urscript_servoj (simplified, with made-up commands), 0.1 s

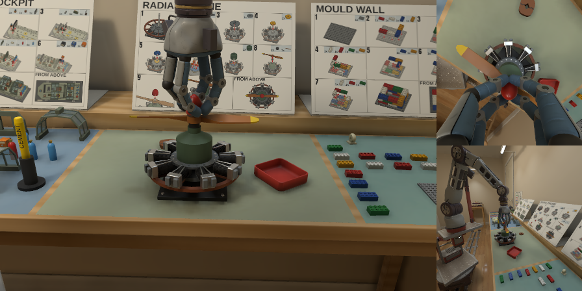R joints -25 22 114 1 43 22, 726 208 157, 0 1 -100, 100 5 0, 0, tips 19 -7 145, 18 7 145, -18 8 145, -18 -7 145. Torso joints 393. Base. Camera 390 -319 355, 55 74 -40, 81 -59 2
servoj([-0.4399, 0.3798, 1.9975, 0.0104, 0.7586, 0.3851])
rq_move(255)
set_thumb([0.019, -0.007, 0.145])
set_index([0.018, 0.007, 0.145])
set_middle([-0.018, 0.008, 0.145])
set_ring([-0.018, -0.007, 0.145])
set_torso([0.393])
set_base([0.000, 0.000, 0.0000])

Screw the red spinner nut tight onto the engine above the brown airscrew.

servoj([-0.4414, 0.3787, 2.0027, 0.0044, 0.7524, 0.8567])
set_thumb([0.018, -0.005, 0.145])
set_index([0.018, 0.004, 0.144])
set_middle([-0.018, 0.005, 0.144])
set_ring([-0.018, -0.004, 0.144])
set_base([0.000, 0.000, -0.0003])
